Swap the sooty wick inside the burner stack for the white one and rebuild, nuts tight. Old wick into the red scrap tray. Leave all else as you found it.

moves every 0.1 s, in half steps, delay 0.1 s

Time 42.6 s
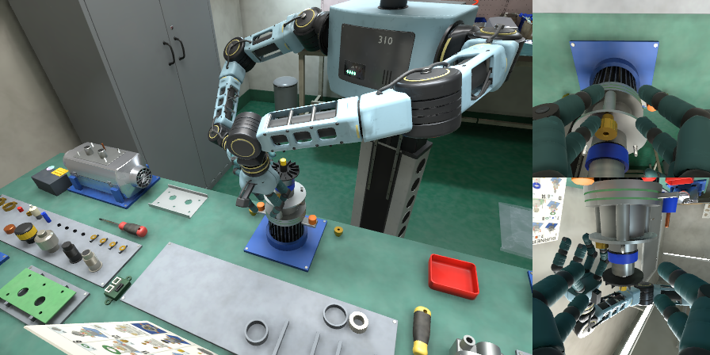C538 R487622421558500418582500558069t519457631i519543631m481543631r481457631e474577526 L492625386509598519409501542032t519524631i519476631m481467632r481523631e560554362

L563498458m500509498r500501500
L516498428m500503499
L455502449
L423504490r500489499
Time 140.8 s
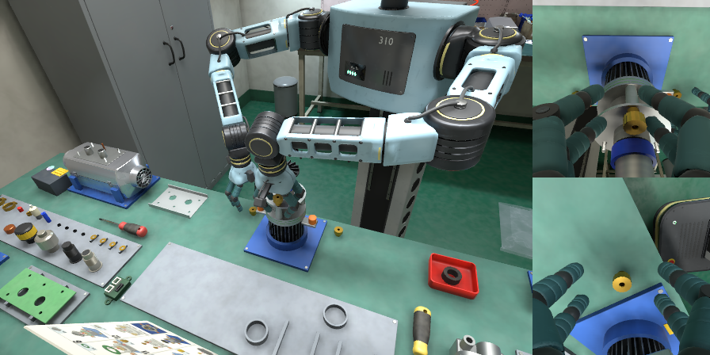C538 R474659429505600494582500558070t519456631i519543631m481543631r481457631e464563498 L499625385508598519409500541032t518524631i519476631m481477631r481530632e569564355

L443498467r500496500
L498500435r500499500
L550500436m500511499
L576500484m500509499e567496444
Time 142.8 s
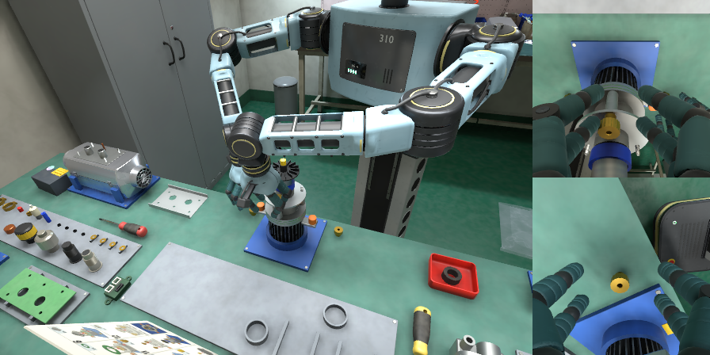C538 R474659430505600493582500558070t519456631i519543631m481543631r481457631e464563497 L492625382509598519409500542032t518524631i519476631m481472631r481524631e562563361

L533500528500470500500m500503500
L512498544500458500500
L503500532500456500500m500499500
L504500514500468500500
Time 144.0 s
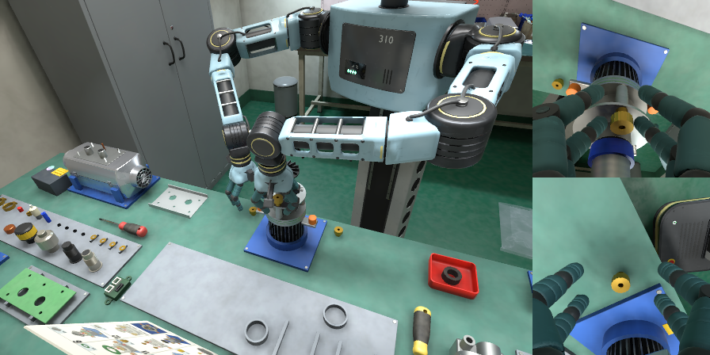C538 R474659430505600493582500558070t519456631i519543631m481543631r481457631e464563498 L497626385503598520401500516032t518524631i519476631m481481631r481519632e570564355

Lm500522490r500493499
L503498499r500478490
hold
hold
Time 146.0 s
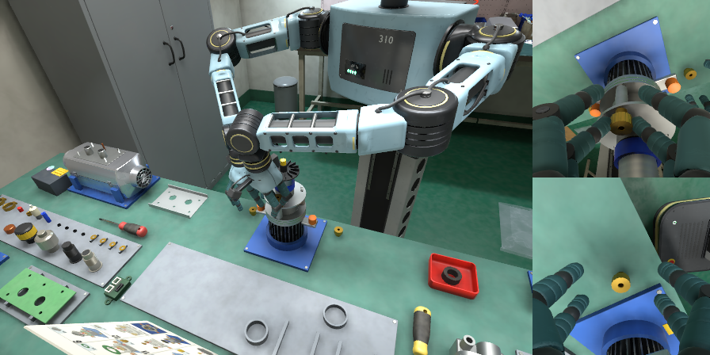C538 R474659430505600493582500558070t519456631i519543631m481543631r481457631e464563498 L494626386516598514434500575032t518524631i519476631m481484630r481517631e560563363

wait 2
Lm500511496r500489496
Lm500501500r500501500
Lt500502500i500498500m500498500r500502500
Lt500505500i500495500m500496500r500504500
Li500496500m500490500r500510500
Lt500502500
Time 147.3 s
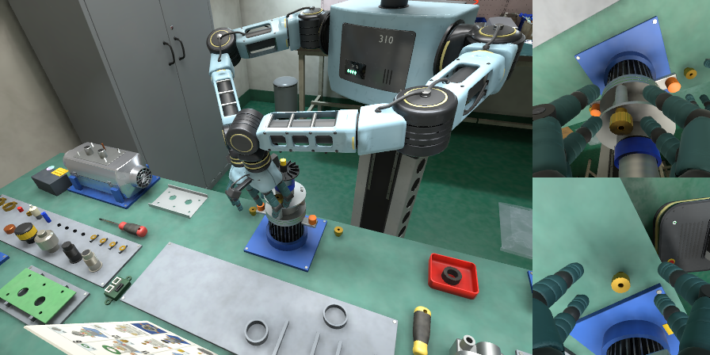C538 R474659430505600493582500558070t519456631i519543631m481543631r481457631e464563498 L494626386516598514434500575040t518528631i519472631m481472631r481528631e560563363

L498496476498480503500t500487497i500521494m500521494r500479494
Rt500512500i500488500m500488500r500512500 L496494463498470503500t500494499i500509498m500509498r500490498
Rt500501500i500498500m500498500r500502500 L497494457498466503500t500502501i500496501m500495501r500504501
Rt500511497i500483496m500482496r500517496 L496494454496464502500r500509502
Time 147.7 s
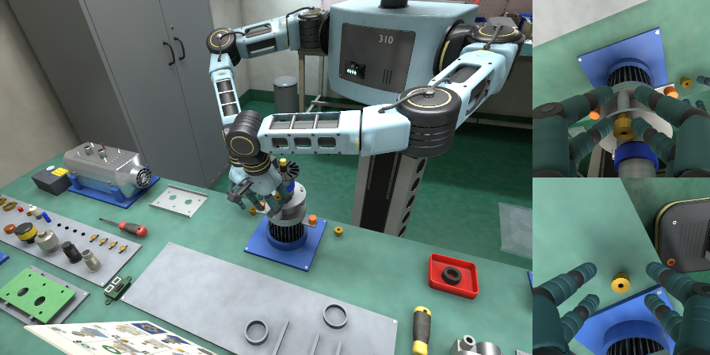C538 R474659430505600493582500558045t519470631i519531631m481531631r481469631e464563498 L493625383513598514426500568020t518520630i519484629m481484628r481518629e561563362

Rt500505500i500496500m500495500r500505500 L496494454496464502500m500492502
Rt500502500i500496500m500496500r500504500 L498496455495464504500r500503501
Rt500516496i500476492m500476492r500523492 L503496458495462504500
Rt500500501i500502501m500502501r500498501 L519498467496460502500
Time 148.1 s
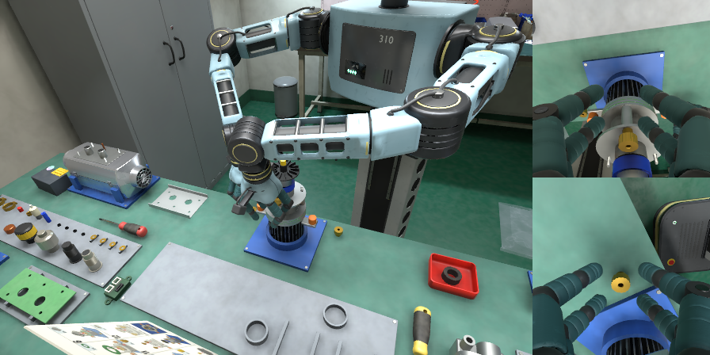C538 R474659430505600493582500558032t519475630i519523630m481523630r481477630e464563498 L492625375509599515414500551034t518525631i519475631m481475631r481526631e563562360

L536500472496456502500
Rm500513503 L557502482497454501500
L570504487497452501500
L576506493498452499500
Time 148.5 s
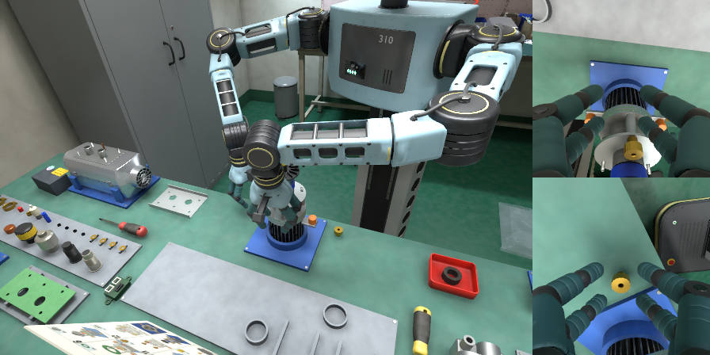C538 R474659430505600493582500558033t519475631i519524631m481524631r481476631e464563498 L497625371504599514404499528034t518525631i519475631m481475631r481526632e570562354

Ri500501500 L579506495498452499500
L579506495497452498500
L581508496497450498500
L580510497498450499500
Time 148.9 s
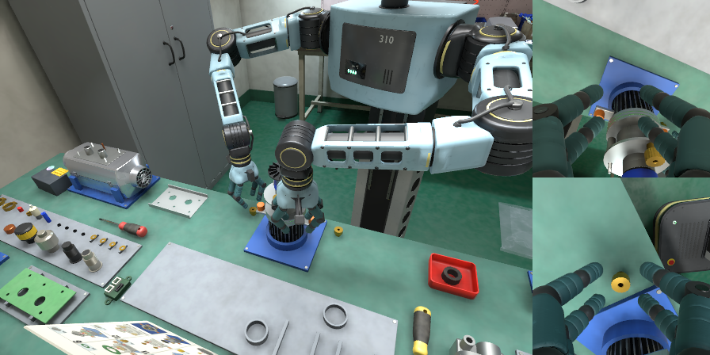C538 R474659430505600493582500558035t519475631i519526631m481526631r481475631e464563498 L510626369499599512400499501034t518525631i519475631m481475631r481526632e583562347

L577512502498450499500
L574518512498452499500e564498484
L569524524499452497500
L566534538499452497500
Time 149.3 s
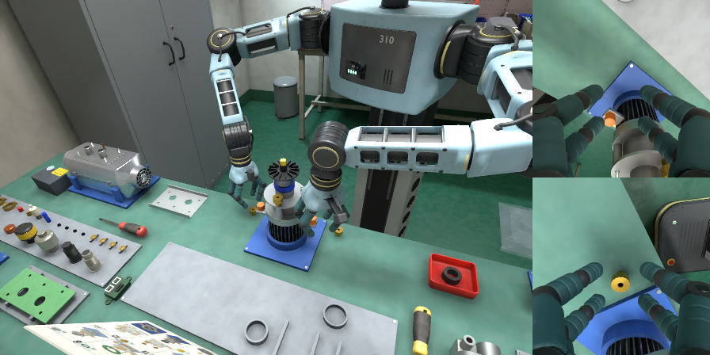C538 R474659430505600493582500558035t519475631i519526631m481526631r481475631e464563498 L522628369496599510404499473034t518525631i519475631m481475631r481526632e596562343

L563544552499450497500
L557552565499450497500
L556560576499450497500
L552562583499450497500
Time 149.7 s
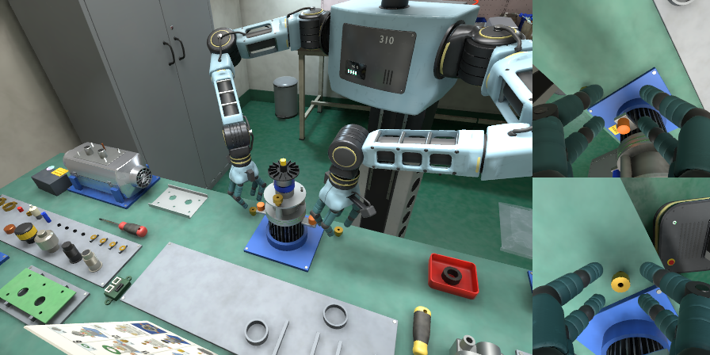C538 R474659430505600493582500558035t519475631i519526631m481526631r481475631e464563498 L532636377494600508415499447034t518525631i519475631m481475631r481526632e602564342

L553566585499452497500
L551572584500452500500
L548578578500456500500
L535582559500466500500e487548515
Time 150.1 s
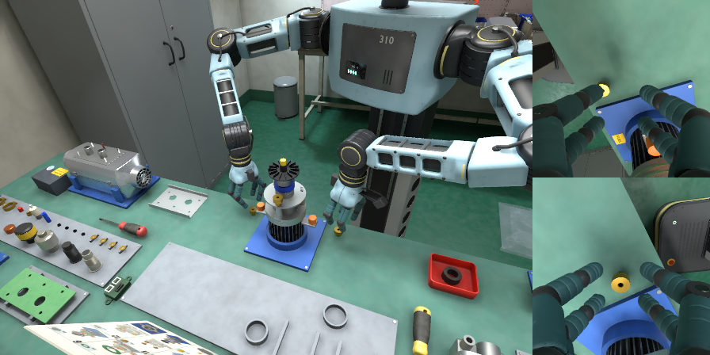C538 R474659430505600493582500558035t519475631i519526631m481526631r481475631e464563498 L540647391493600505433500426034t518525631i519475631m481474631r481526632e602571343

L522578538500478500500
L512556519
hold
hold
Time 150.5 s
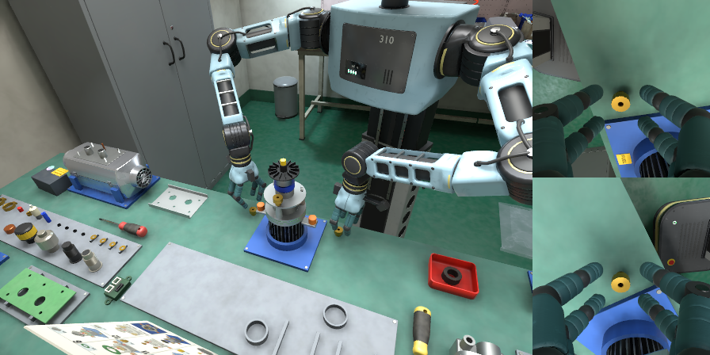C538 R474659430505600493582500558035t519475631i519526631m481526631r481475631e464563497 L543658397493600504443500418034t518525631i519475631m481474631r481526632e600578345

hold
hold
R502518501 L503518499
R502538501 L504538498
R502548501 L504548498501500498500
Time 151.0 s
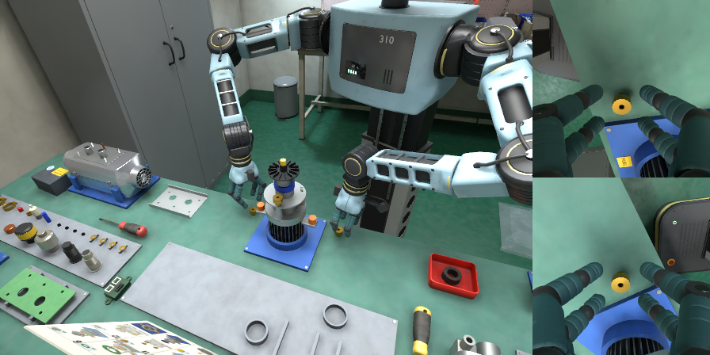C538 R474660430505600493582500558035t519475631i519526631m481526631r481475631e464564497 L544660397493600505443500418034t518525631i519475631m481474631r481526632e601579346

R502544501 L504544500
R502528501 L502528501500500500500
hold
R502504501 L502504501
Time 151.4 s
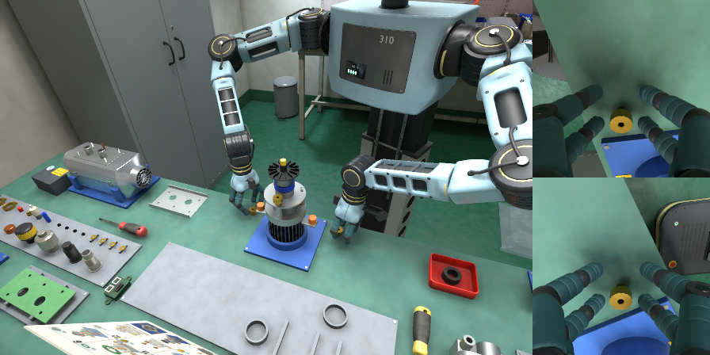C538 R474667429505600494582500558035t519475631i519526631m481526631r481475631e465568495 L544667396494600505443501418034t518525631i519475631m481474631r481526632e600582347

hold
L502500501
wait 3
L501500503
hold
hold
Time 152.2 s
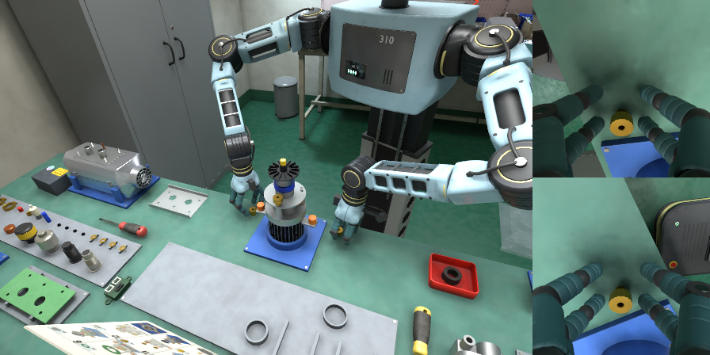C538 R474668430505600493582500558035t519475631i519526631m481526631r481475631e465568495 L544668397493600505443500418034t518525631i519475631m481474631r481526632e600583347

hold
Lm500512501r500486500
Lm500522493r500477493
Lm500522492r500478492
Lm500522491r500478491
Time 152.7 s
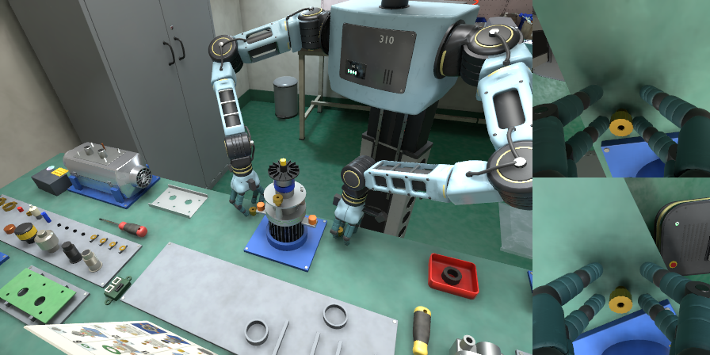C538 R474668430505600493582500558035t519475631i519526631m481526631r481475631e465568495 L544668397493600505443500418034t518525631i519475631m481482631r481517631e600583347

L500498500m500522490r500478490
hold
hold
hold
hold
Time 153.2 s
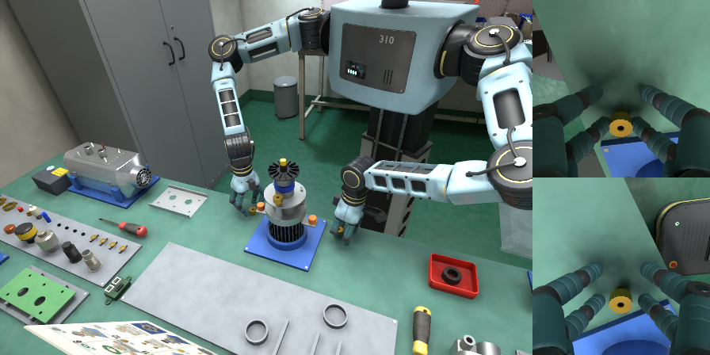C538 R474668430505600493582500558035t519475631i519526631m481526631r481475631e465568495 L544668397494600505443500418034t518525631i519475631m481483630r481517631e600583347

Rm500488501r500512501
Rm500478492r500522492
Rm500478492r500522492
Rm500478490r500522490
Rm500479490
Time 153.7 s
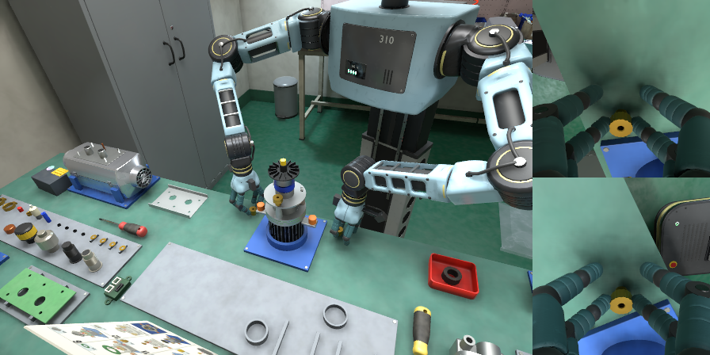C538 R474668430505600493582500558035t519475631i519526631m481517630r481483630e465568495 L544668397493600505443500418034t518525631i519475631m481483630r481517631e600583347

Rr500521490
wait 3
R502474501 L502476501
R504448500 L501448503500498500500
R508418498 L495418504500490500500e501466487
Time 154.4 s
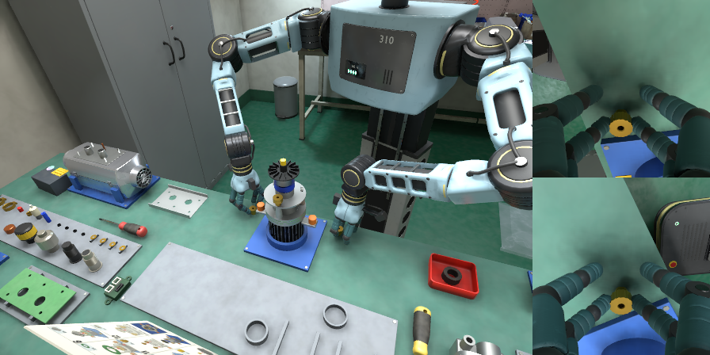C538 R474666429505600493582500558035t519475631i519526631m481517630r481483630e465568495 L544666396493600505443500418034t518525631i519475631m481483630r481517631e600583347

R513398498 L491398508500482500500e495460485
R517382494 L483382509500474500500
R518374492e496442516 L482374511500468500500
R521370491 L480370511500466500500
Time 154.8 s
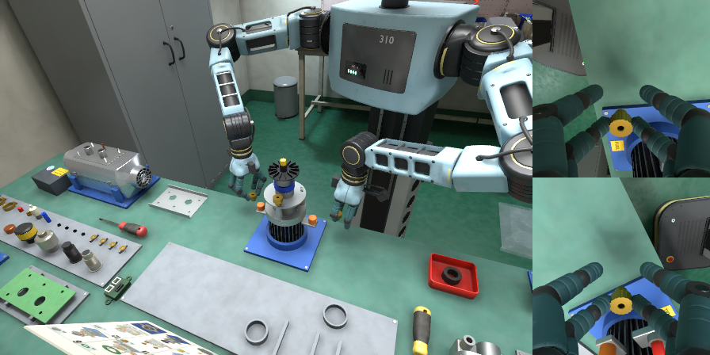C538 R476650429504600493582501558035t519475631i519526631m481517630r481483630e464561499 L542649398492600504452500412034t518525631i519475631m481483630r481517631e600577345

R525370489 L477372512499464497500
R533374482 L471378514499462497500
R544384472 L464388514501458498500
R559410453503500499500 L454410513500456500500e445466508
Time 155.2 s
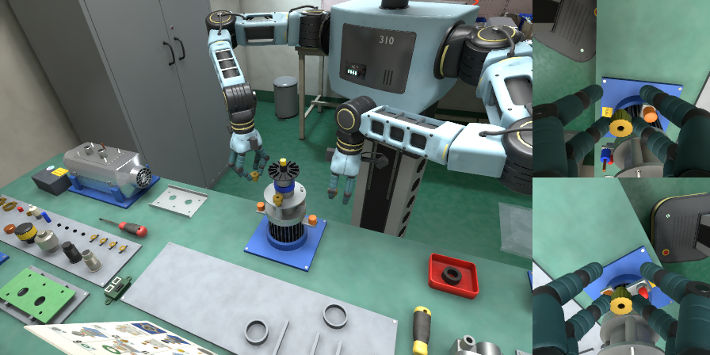C538 R479631427504600493582501558035t519475631i519526631m481517630r481483630e464552502 L538631399492600502468500405034t518525631i519475631m481483630r481517631e596570344

R571442437 L445436512500454500500
R568472433 L437464510500454500500
R556490442 L432486510500458500500
R534498464 L434498506500468500500
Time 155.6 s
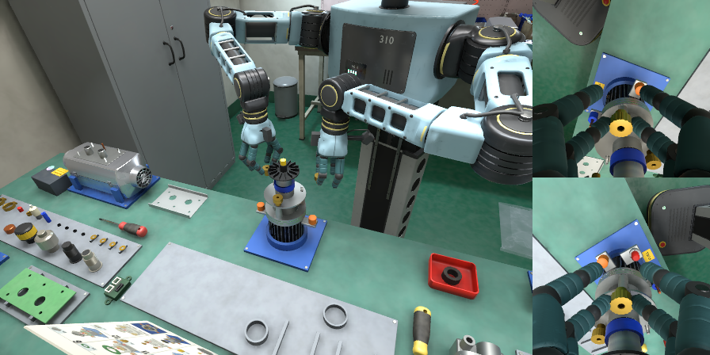C538 R490620416504600494582500558035t519475631i519526631m481517630r481483630e464547492 L528619401493600500497500400034t518525631i519475631m481483630r481517631e587566346

R519498483 L440502505499478502500
L460502502
L478502501501494503500
R503498502498500499500
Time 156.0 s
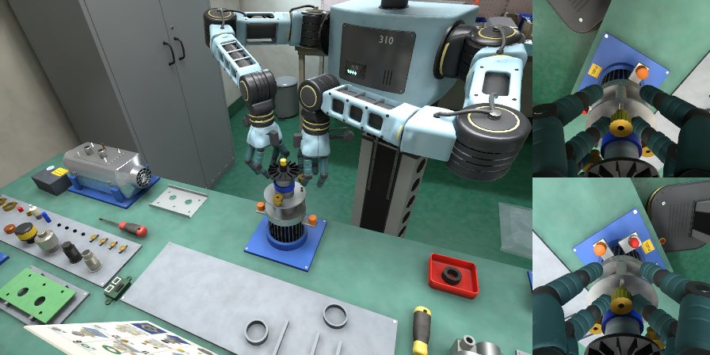C538 R493620413504600494582500558035t519475631i519526631m481517630r481483630e465547486 L519619401493600499509500400034t518525631i519475631m481483630r481517631e578566349

hold
R502500501
hold
R502502501 L502500501
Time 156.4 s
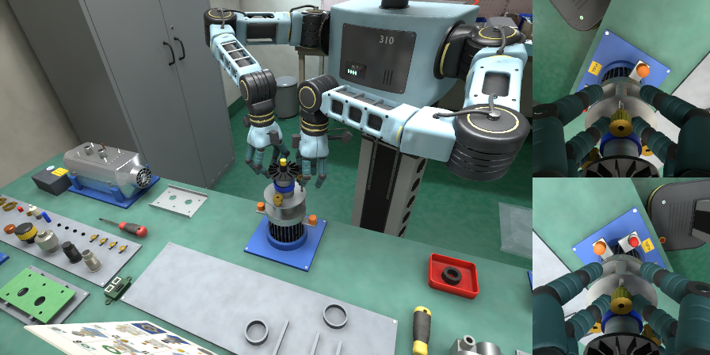C538 R493620413505600494582500558035t519475631i519526631m481517630r481483630e465547487 L518620401492600499510500400034t518525631i519475631m481483630r481517631e578567350

R502506501 L503506502
R502510501 L504510500
R502512501 L503512499
R502514501 L502512501
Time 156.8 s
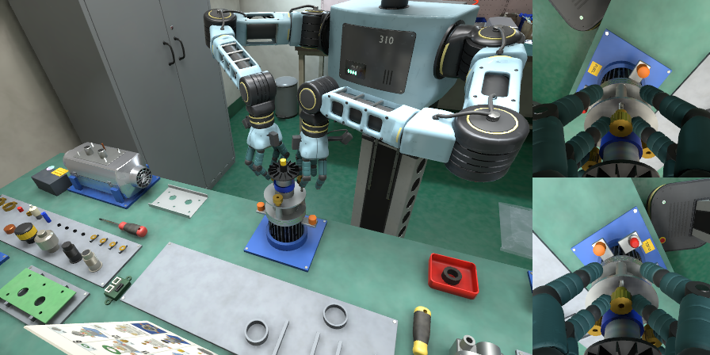C538 R493621413505600494582500558035t519475631i519526631m481517630r481483630e465548486 L518621401492600499510500400034t518525631i519475631m481483630r481517631e578567350

R502514501 L502514501
R502514501 L502514501
R502512501 L502514501
R502508501
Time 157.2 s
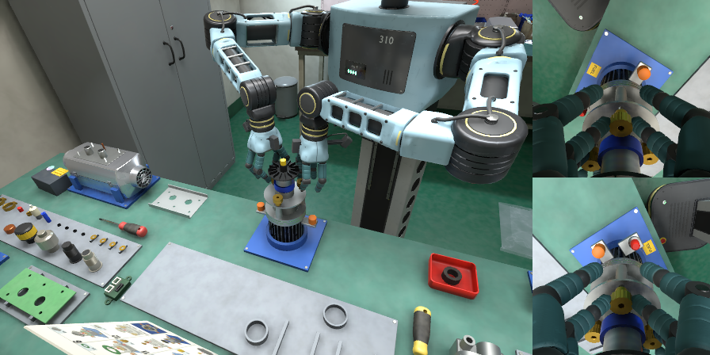C538 R493623413505600494582500558035t519475631i519526631m481517630r481483630e465549486 L518623401492600499510500400034t518525631i519475631m481483630r481517631e579568350

hold
R502502501
hold
L502498501
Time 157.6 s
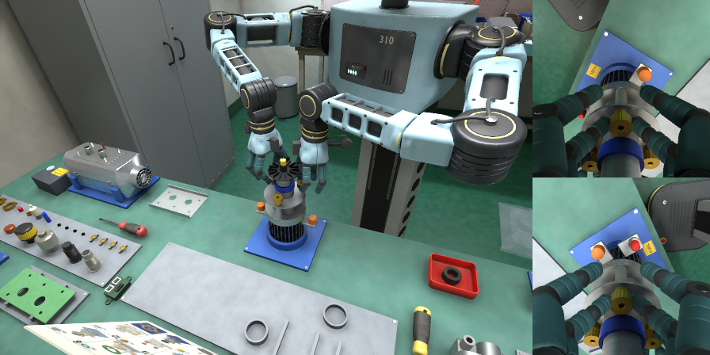C538 R493624413505600494582500558035t519475631i519526631m481518630r481483630e465549486 L518624401492600499510500400034t518525631i519475631m481482630r481518631e579569350

hold
Rm500489496r500511496 Lm500511496r500489496
Rm500499500r500499500 Lm500499500r500499500
Rt500498500i500502500m500502500r500498500 Lt500502500i500498500m500498500r500502500
Rt500495500i500505500m500504500r500496500 Lt500505500i500495500m500496500r500504500
Rt500497500i500502500 Lt500503500i500497500
Li500499500m500496500r500504500
Rm500505500r500494500 Lm500494500r500507500
Rm500506501r500494501 Lm500494500
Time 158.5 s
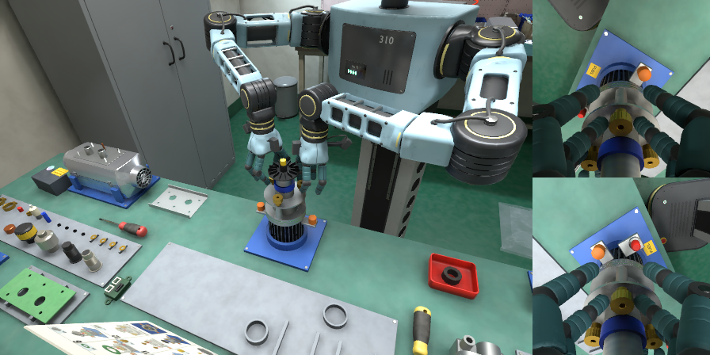C538 R493624413505600494582500558041t519471631i519529631m481521630r481479630e465549486 L518624401492600499510500400041t518529631i519472631m481478630r481521631e579569350

Rr500495501 Lt500499500
Rr500497501 Lr500502500
Rr500498500
Rm500501500 Lr500501500
hold
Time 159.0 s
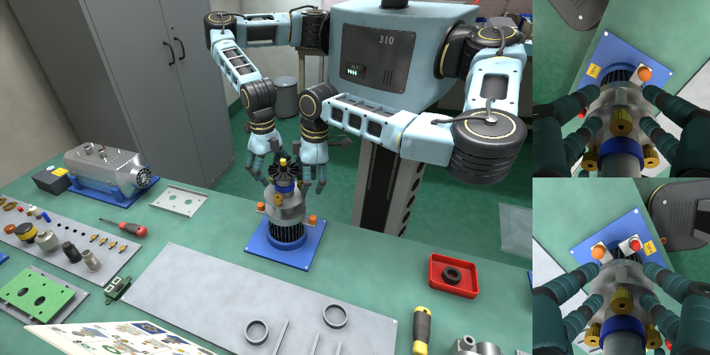C538 R493624413505600494582500558041t519471631i519528631m481527631r481472631e465549486 L518624401492600499510500400040t518528631i519472631m481472631r481528631e579569350

Rm500501500
Rt500505500i500496500m500497500r500504500 Lt500496500i500504500m500504501r500496500
R501500503495500497500t500511497i500484496m500485496r500516496 L502502501499500506500t500489497i500516496m500515497r500484496
R501502503488500493500t500503500i500496500m500497500r500503500 L504504500498500515500t500497500i500503500m500503500r500497500
R500502504483500490500t500513496i500481494m500481494r500519494 L506506501498500520500
R502504508484500488500t500497502i500505502m500505502r500495502 L509504500497502521500
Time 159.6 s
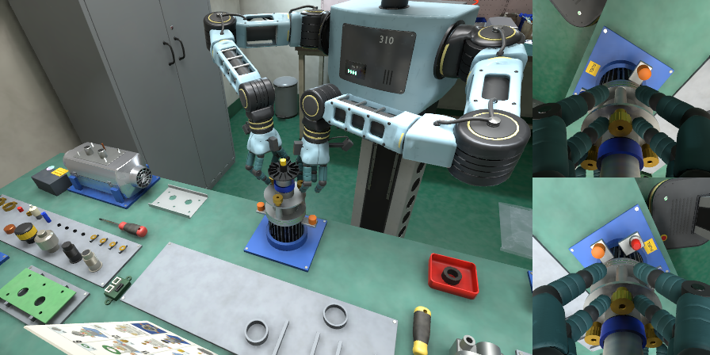C538 R493625413507599490582500558025t519478630i519520630m481520630r481481630e465550487 L518625401488599499510500400026t518522630i519480630m481479630r481520630e580569349

R506502538487500490500t500496501e496504555 L525502484
R503502559t500493502m500508502r500492502 L540500474
R472500533m500503501r500495501 L535500511500500504500
R444498482i500502500r500498500 L514500556m500502500
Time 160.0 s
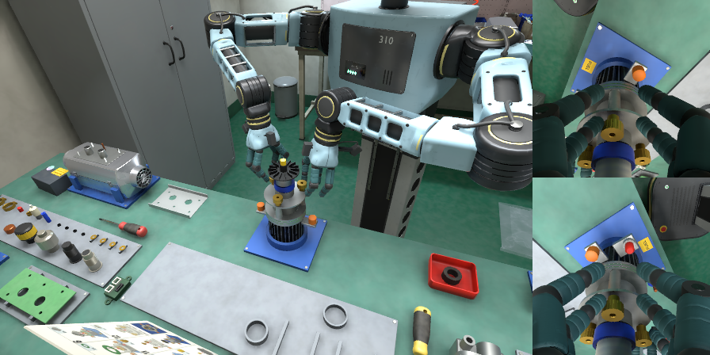C538 R493625419512598483582500558030t519477631i519523631m481524631r481476631e464551497 L522625399480598498509500400031t518524631i519476631m481474631r481524631e586569346

R462500437r500500499 L471500562e435504530
R508500422r500501500 L439500530
R561500461 L446500469
R586498510m500492499r500501500 L476498429r500490499
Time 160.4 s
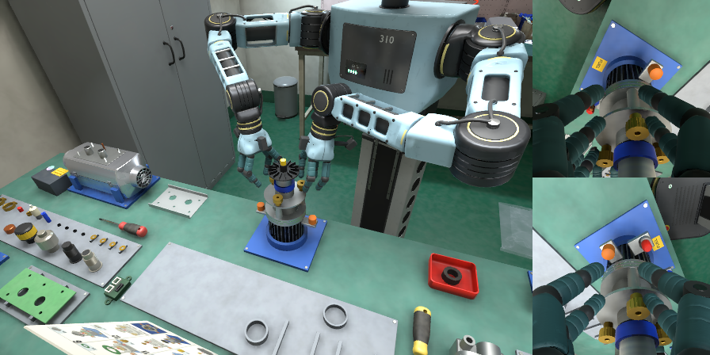C538 R489625411513598484581499558032t519476631i519524631m481534633r481475631e464552493 L518625406479598497510499400032t518524631i519476631m481476631r481535632e580570349

R554498559m500489498 L526498430r500488498
R501496579m500496499e496494576 L562496468r500496499
R447498544e498496552 L557498533
R424498491r500510498 L531500575m500513498r500501500
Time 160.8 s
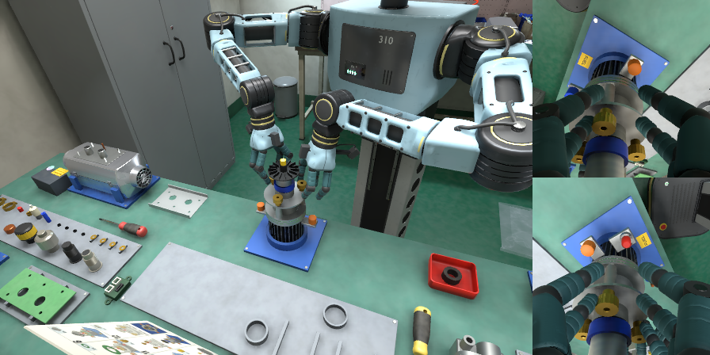C538 R495625418512598483582500557032t519476631i519524631m481523631r481469632e464551495 L520625397479598499509500400032t518524631i519476631m481466632r481523631e587569346

R454500439r500506499 L479500569
R503502421m500501500r500502500 L442502529m500503499
R559500458 L447500468
R585498509m500494499 L473500430m500499500r500490499
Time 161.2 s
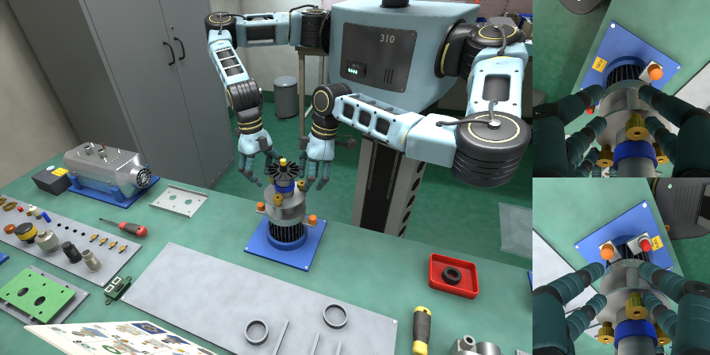C538 R489625411513598484581499558032t519476631i519524631m481533632r481477631e464551493 L518625406479598497510499400032t518524631i519476631m481477631r481534632e581570349

R551500559m500490499 L525498432r500489499
R500498581m500496500 L563498469r500496500
R446498545m500499500e499496555 L559498534r500499500e516498493
R424498491r500509498 L531498575498500499500m500512499r500501500
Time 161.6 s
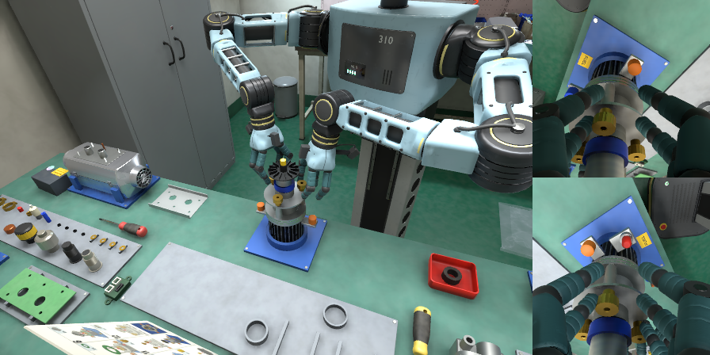C538 R495625418512598483582500557032t519476631i519524631m481524631r481469632e464551495 L520625397479598499509500400032t518524631i519476631m481466632r481523631e587570346

R452498438 L479500569m500509499
R503500419 L440502528m500503500
R558500459r500500501 L447500468
R585498509r500500501 L473498430r500490499
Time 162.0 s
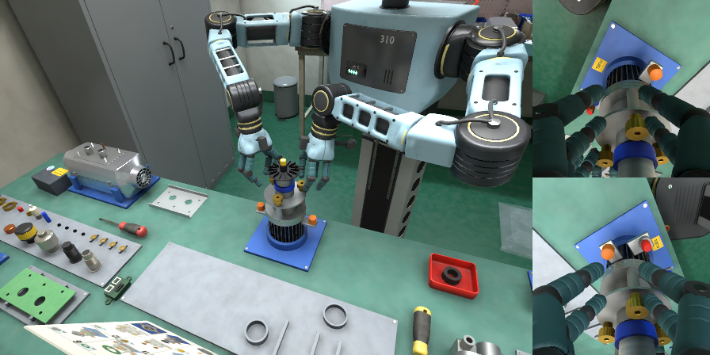C538 R489625411513598484581499558032t519476631i519524631m481533632r481476631e464551493 L518625406480598497510499400032t518524631i519476631m481477631r481534632e580570349

R551500559m500489499 L525498432r500489498
R501498579m500496500 L563498469r500496499
R447498544m500499500r500502499e498498552 L559498534r500499500
R424498491r500509498 L531500575m500512498r500501500
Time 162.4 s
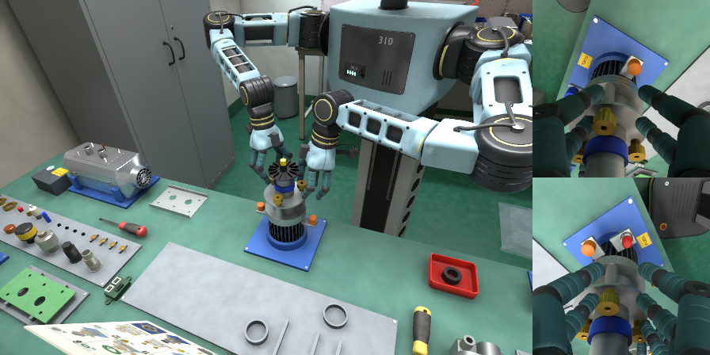C538 R494625418512598483582500557032t519476631i519524631m481523631r481469633e464550495 L520625397479598499509500400032t518524631i519476631m481466633r481523631e587569346

R454498439 L479500569m500509498
R504500420r500501500 L442502529m500503499e437498529
R560502460 L447500468m500501500
R585500509m500493499 L474498428m500499500r500490499
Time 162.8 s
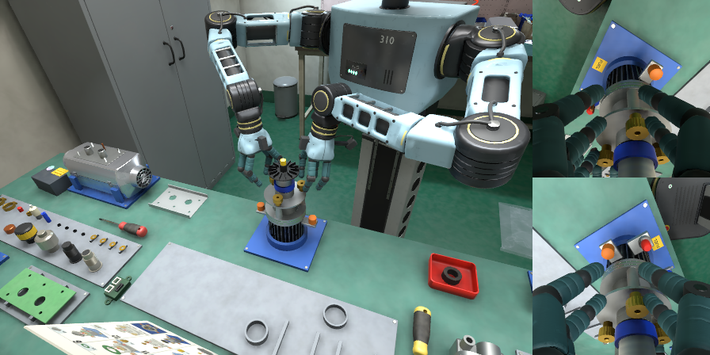C538 R489625411513598484581499558032t519476631i519524631m481534632r481476631e464550493 L518625406480598497510499400032t518524631i519476631m481477631r481534632e580571349

R551500559m500489498 L525498432r500488499
R500496581m500496499 L563498469r500496500
R446496545m500499500 L559498534
R424498491r500509498 L531500575m500512499r500501500
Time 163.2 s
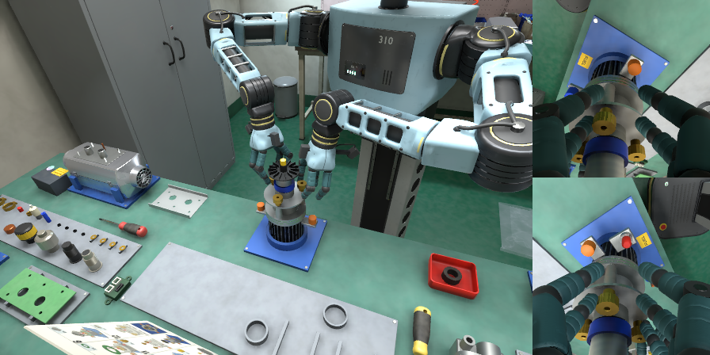C538 R495625418512598483582500557032t519476631i519524631m481523631r481469632e464550495 L520625397479598499509500400032t518524631i519476631m481466632r481523631e587569346

R455500437e503500446 L479500569m500509499
R504502420 L440502528m500503500
R558502459r500501500 L447500468
R585500509 L473498430r500491499
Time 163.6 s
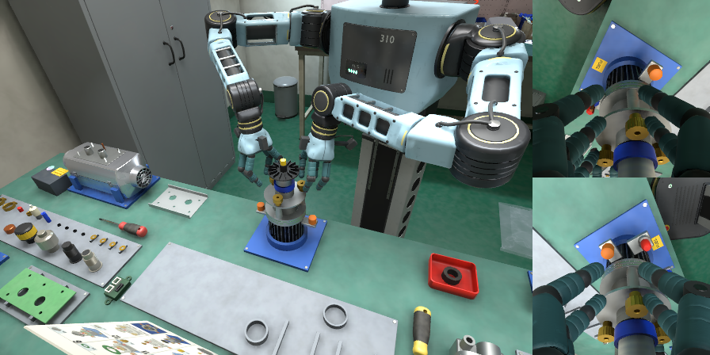C538 R490625411513598484581499558032t519476631i519524631m481533632r481476631e464550492 L518625406480598497510499400032t518524631i519476631m481477631r481534632e581571349

R550500561m500490499r500500501 L524498433r500489499
R505496579m500496499r500499500 L561496466r500496500
R481496537m500499500 L542498510r500499500e521496491
R481498485r500510498 L506500533m500512498r500501500e476498509
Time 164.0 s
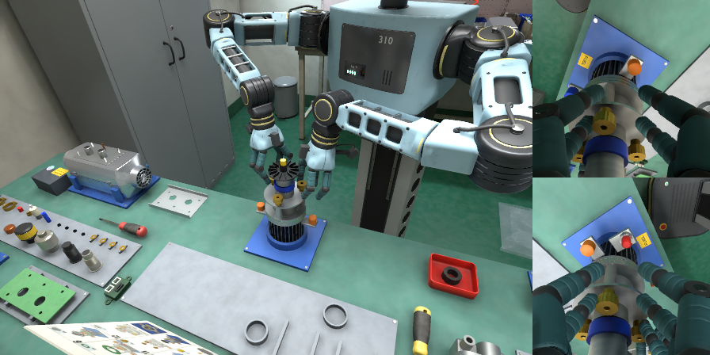C538 R495625418512598483582500557032t519476631i519524631m481523631r481468632e464549495 L520625397479598499509500400032t518524631i519476631m481465633r481523631e587570346

R490500457r500509499 L482500531m500512498
Rr500506499 Lm500505499
R498500483r500505499 Lm500501500
Rr500499500 Lm500499500
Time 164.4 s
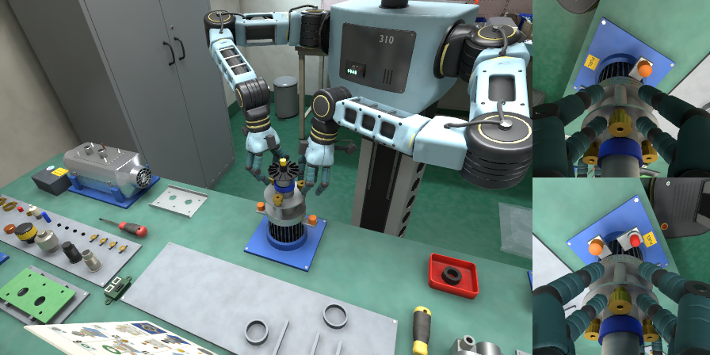C538 R493625413512598483582500558032t519476631i519524631m481524631r481478631e464550493 L518625401480598498509500400032t518524631i519476631m481477631r481524631e584570348

hold
Lm500499500
hold
hold
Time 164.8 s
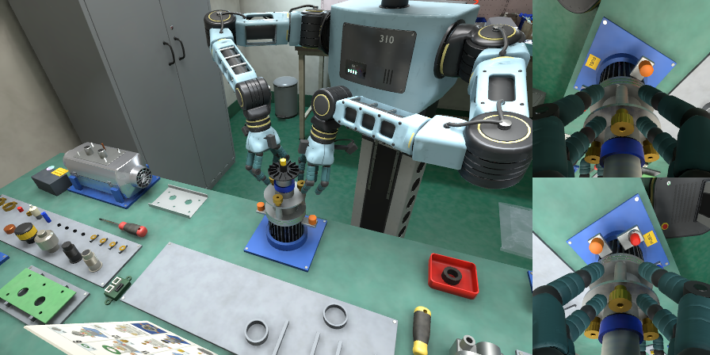C538 R493625413512598483582500558032t519476631i519524631m481524631r481477631e464550492 L519625402479598498509500400032t518524631i519476631m481477631r481524631e583570348

R498502499 L501500498
L501500498
hold
hold
hold
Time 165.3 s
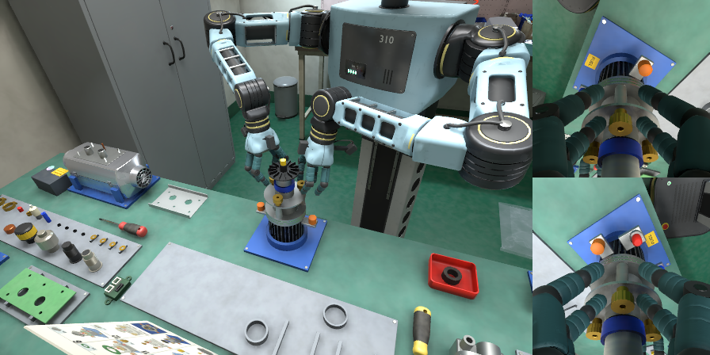C538 R493625413512598483582500558032t519476631i519524631m481524631r481477631e464550492 L518625401479598498509500400032t518524631i519476631m481476631r481524631e583570348

R505498535 L524498482
R503498559 L541498473
R473498535e500494537 L536498509
R444498484 L514500556
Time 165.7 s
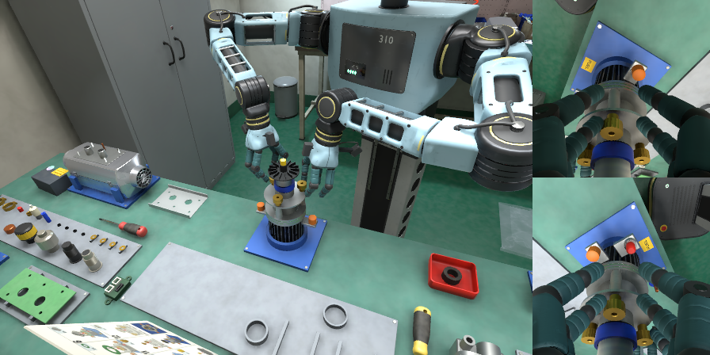C538 R493625418512598483582500558032t519476631i519524631m481524631r481477631e464550497 L522625399479598498509500400032t518524631i519476631m481473631r481524631e587570346

R463500435 L471500562
R508500422 L439502530
R561500461 L446500469
R587498508m500494499 L476498429r500490499
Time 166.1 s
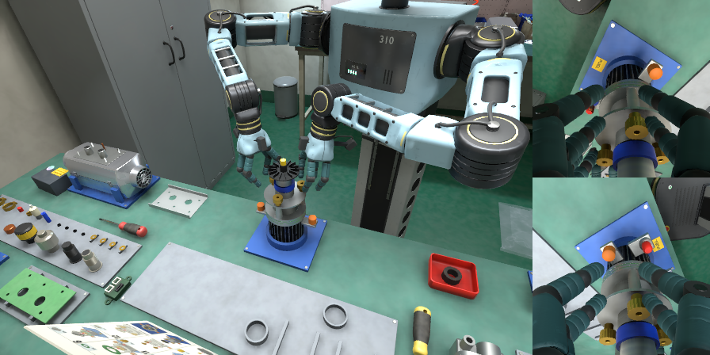C538 R489625412513598484581499558032t519476631i519524631m481534632r481476631e464550493 L518625406480598497510499400032t518524631i519476631m481476631r481534632e581571349

R553500556m500489498 L526498430r500488498
R500498576m500495499 L563498467r500496499e563490474
R447496544m500499500 L557498533
R424498491r500508499 L531498575m500513498r500501500
